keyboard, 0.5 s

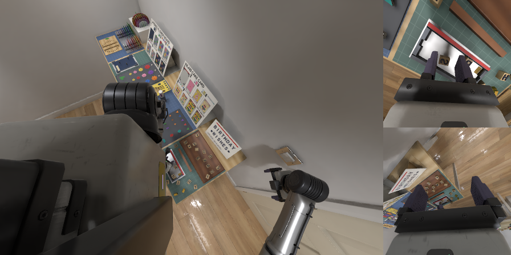R 355 607 -18, 0 100 0, 9 0 -100, 94. L -156 895 114, 23 91 35, 83 0 -56, 39. Base. Head 85 68. Camera 1776, 0 93 38, 100 0 0

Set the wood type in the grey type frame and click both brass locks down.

L> a3 f5 w1 e4
